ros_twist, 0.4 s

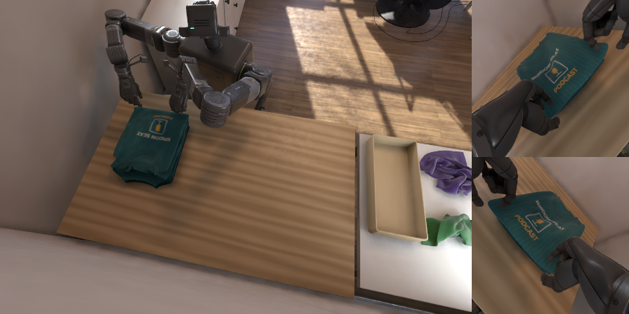R 339 -265 118, -10 -1 -99, 81 58 -9, 18, tips 15 24 124, 15 70 125, 6 44 74, -10 40 66, -21 39 59. L 277 -75 118, -9 -6 -99, -100 1 9, 18, tips 15 -24 124, 15 -69 126, 6 -44 75, -10 -40 66, -21 -39 60. Base. Camera 730 499 1070, -34 -21 -92, -49 87 -1

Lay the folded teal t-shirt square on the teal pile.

right_twist: {linear: {x: 0.006, y: 0.001, z: 0.010}, angular: {x: 0.00, y: 0.00, z: 0.00}}
right_gripper: {position: 0.018}
right_thumb: {thumb_x: 0.000, thumb_y: 0.000, thumb_z: 0.000}
right_index: {index_x: 0.000, index_y: 0.000, index_z: 0.000}
right_middle: {middle_x: 0.000, middle_y: 0.000, middle_z: 0.000}
right_ring: {ring_x: 0.000, ring_y: 0.000, ring_z: 0.000}
right_little: {little_x: 0.000, little_y: 0.000, little_z: 0.000}
left_twist: {linear: {x: 0.003, y: 0.003, z: 0.010}, angular: {x: 0.01, y: 0.00, z: 0.00}}
left_gripper: {position: 0.018}
left_thumb: {thumb_x: 0.000, thumb_y: 0.000, thumb_z: 0.000}
left_index: {index_x: 0.000, index_y: 0.000, index_z: 0.000}
left_middle: {middle_x: 0.000, middle_y: 0.000, middle_z: 0.000}
left_ring: {ring_x: 0.000, ring_y: 0.000, ring_z: 0.000}
left_little: {little_x: 0.000, little_y: 0.000, little_z: 0.000}
cmd_vel: {linear: {x: 0.000, y: 0.000}, angular: {z: 0.000}}
